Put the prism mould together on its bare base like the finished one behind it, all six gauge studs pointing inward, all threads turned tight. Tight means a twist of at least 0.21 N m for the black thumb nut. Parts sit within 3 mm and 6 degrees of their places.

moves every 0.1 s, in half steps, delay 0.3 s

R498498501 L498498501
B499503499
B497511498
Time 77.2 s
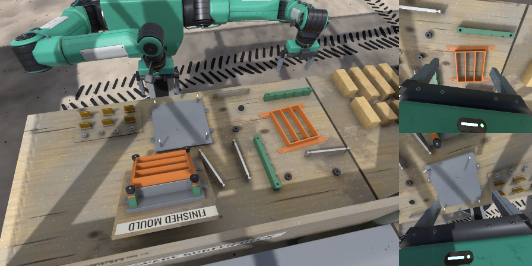C558 R468668400500600500400500491110e375628404 L598676439500600500600500510110e605662523

B494522496
R505498505 L505500505 B491533494
B489542492
B487550491
B485555490
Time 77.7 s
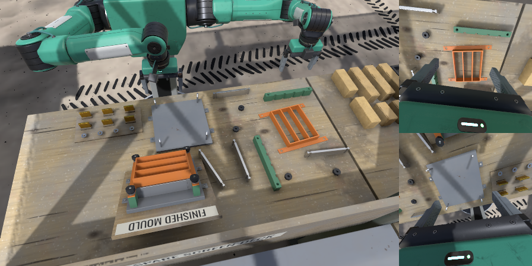C558 R472668402501600500400501492110e380628406 L603676439501600500600499509110e610662524

B484558489
B484561488
B484561488
B485557489
B486553490
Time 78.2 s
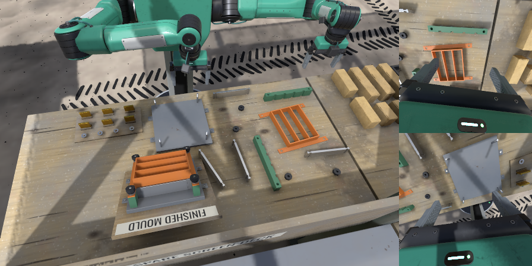C558 R498668412500600500400500495110e403628418 L629676444500600500600500505110e637662528

B488547492
B490538493
B492529494
B494519496
hold
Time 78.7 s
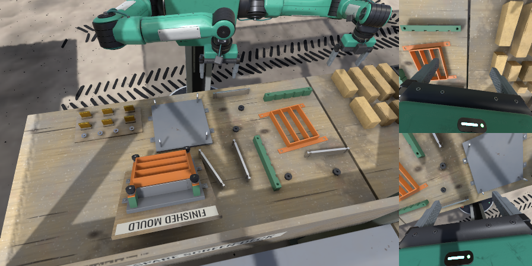C558 R523668420500600500400500499110e428628431 L655677447500600500600500501110e667662530

hold
hold
hold
hold
hold
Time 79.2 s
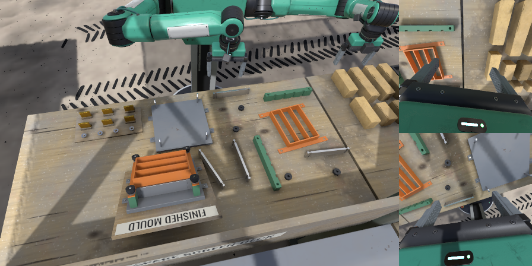C558 R527668422500600500400500500110e435628435 L660676448500600500600500500110e676662531

hold
hold
R479500500500506500500 L486510506500514500460
R458500501500512500500 L474530511500530500460
R430500499500518500500 L458552517500548500460
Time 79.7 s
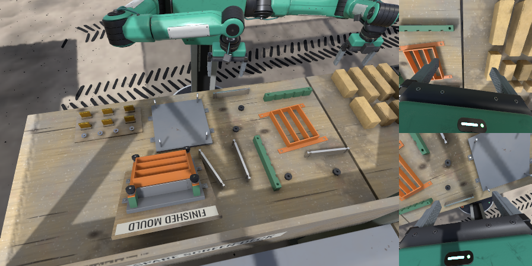C558 R528668422500600500400500500110e436628434 L661676448500600500600500500110e676662531

R405500496500526500500 L444568521500566500464
R393502495500530500500 L435576523498576499500
R391502496500530500500 L435578523498578499500
R393502496500530500500e410508539 L439580524500578500500
R393502495500532500500e415504544 L437580524500576500500
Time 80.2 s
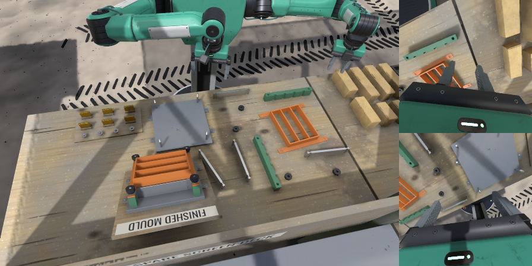C558 R510668421500600500402500518110e422629437 L650690451501600500590499457044e675666535

R393500495500532500500 L440576522499574502500
R393500495500530500500 L445568520499568502500e498518501
R391502494499530502500 L456552515500552500500
R393502495499530502500 L473530509500532500500
R393502495500530500500 L488512507500514500500
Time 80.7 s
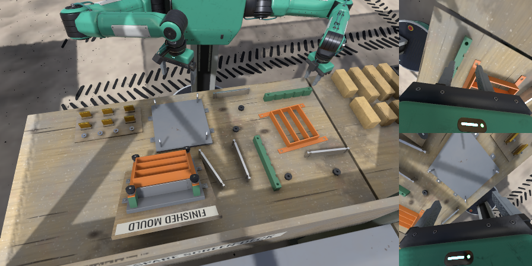C558 R480669418501600499411501546110e396632449 L634713457500600499538499408044e674670540

R391502494500530500500e439514562
R393502496500530500500
R395500495499530502500 L499498502
R393502495499530502500
R393504495500530500500
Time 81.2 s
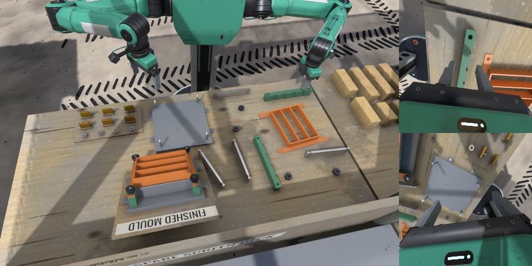C558 R450670416501600499429501570110e376637465 L629719458501600499518499402044e674672540

R393502495500532500500e466514553
R393500495500532500500e471510550
R395500495499530502500e474514547
R395502495499530502500e481510538
R400502494499528502500
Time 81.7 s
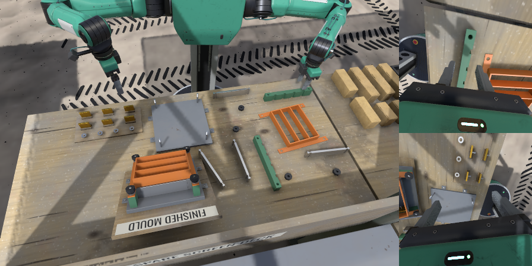C558 R421671414501600499453501588110e364642481 L628719458501600499518499402044e674672540

R408502495500526500500
R430502497500520500500
R458498501499512502500
R481498501499506502500
hold
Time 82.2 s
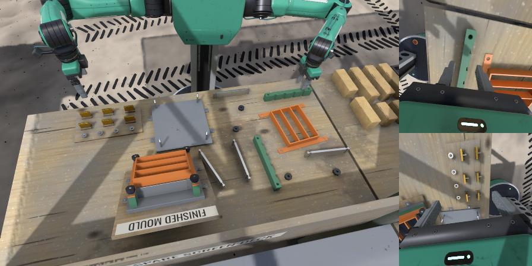C558 R393672411501600499478501598110e358645493 L628719458501600499518499402044e674672540

hold
R501498502
hold
hold
R501496504 L501498504
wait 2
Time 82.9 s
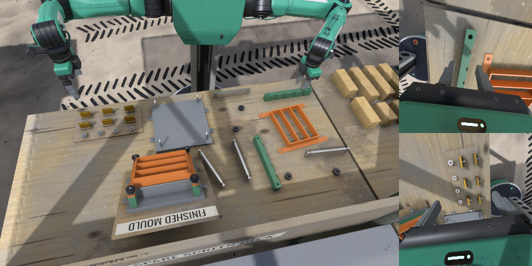C558 R389672411500600499482501598110e357646494 L628719458501600499518499402044e674672540

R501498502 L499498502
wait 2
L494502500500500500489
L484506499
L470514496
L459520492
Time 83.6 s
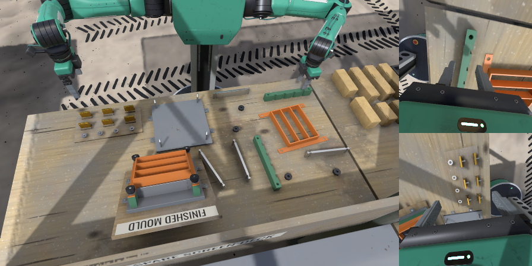C558 R390672411500600499482501598110e357646494 L628719459501600499518499402044e674672540

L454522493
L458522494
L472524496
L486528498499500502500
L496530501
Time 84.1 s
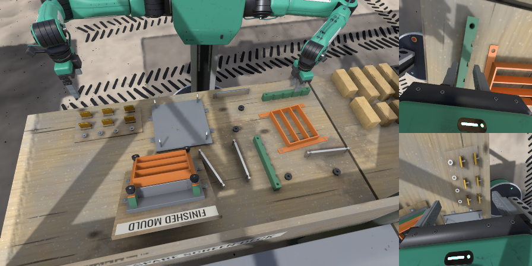C558 R390672411500600499482501598110e357646494 L620724457501600500518499402033e675665531

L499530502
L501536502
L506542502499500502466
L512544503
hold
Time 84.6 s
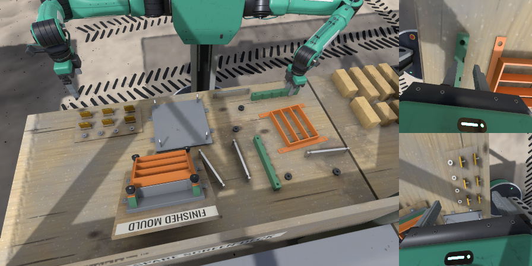C558 R389672412500600499482501598110e357646494 L615729456500600499518499402034e676659525

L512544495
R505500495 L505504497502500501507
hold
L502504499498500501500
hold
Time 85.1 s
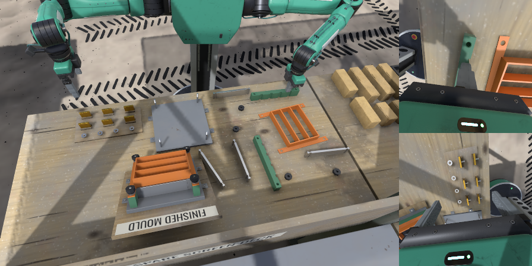C558 R389672412500600499482501598110e358646494 L614729457500600501518501402000e676659525

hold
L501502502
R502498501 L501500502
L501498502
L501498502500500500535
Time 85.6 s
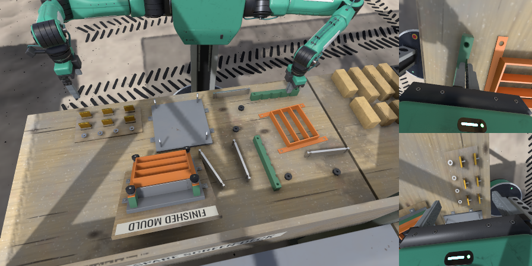C558 R389672412500600499482501598110e357646494 L615729456500600501518501402004e676659524

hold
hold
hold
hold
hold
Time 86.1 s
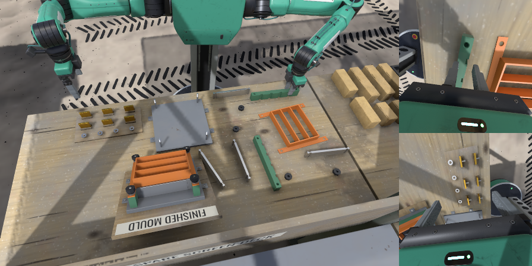C558 R390672411500600499482501598110e357646494 L615729456500600502518502402039e676659525

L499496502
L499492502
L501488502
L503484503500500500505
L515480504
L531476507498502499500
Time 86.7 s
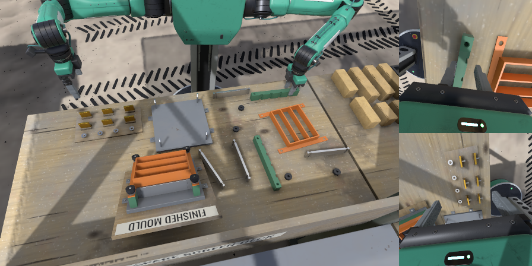C558 R390672411500600499482501598110e357646494 L615727456500600501518501402039e676659525

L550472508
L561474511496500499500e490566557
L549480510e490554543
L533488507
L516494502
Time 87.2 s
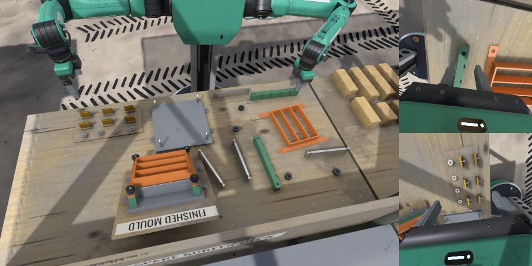C558 R390672411500600499482501598110e357646494 L623721457500600500518500402039e675667533

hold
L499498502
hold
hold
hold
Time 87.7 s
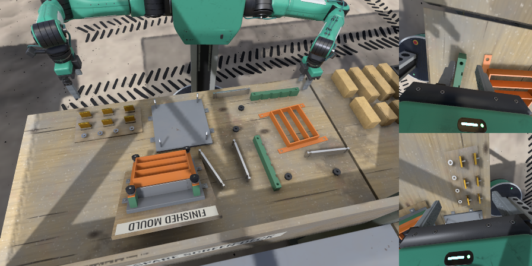C558 R390672411500600499482501598110e357646494 L629719458500600499518499402044e673676540

L485502500500500500489
L467506499
L442510498500502500500
L422514496
L410514495500502500500
L408516495
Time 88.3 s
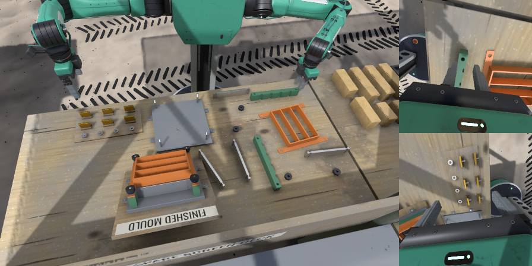C558 R390672411500600499482501598110e357646494 L624720458500600499518499402033e674673538

L422518496499502502500e483406398
L440518498e480440417
L467522499
L489526501e488480468
L499530502e489480474
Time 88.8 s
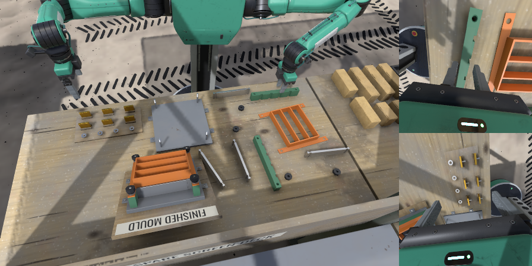C558 R389672411500600499482501598110e357646494 L602725456501600500515500401033e674647513

L502528501
L501522502
L501516502
hold
hold
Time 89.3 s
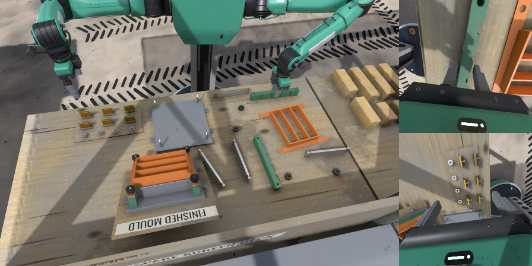C558 R390672411500600499482501598110e357646495 L599733456500600499515499401033e671641503

L499498502500502500467
hold
hold
hold
hold
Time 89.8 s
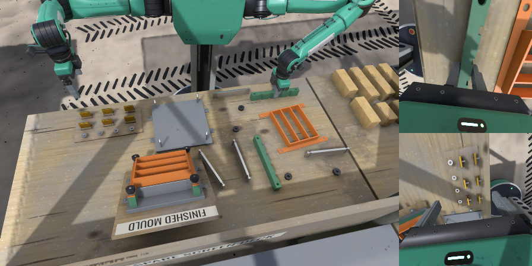C558 R390672411500600499482501598110e357646495 L599734456500600499514499401022e671641502

hold
L501488502
L501472502
L498446499
L488430497498504499500
L470422489498512499500
L452436478498522499500
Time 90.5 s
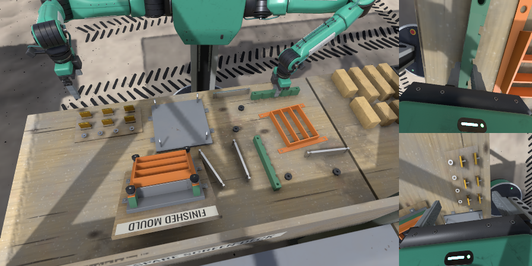C558 R390672411500600499482501598110e357646495 L599732456500600500514500401022e671641503

L431456464498532499500e443432407
L415470455498538499500
L405474452500542500500
L405476454500542500500
L406474457498542501500e414472409
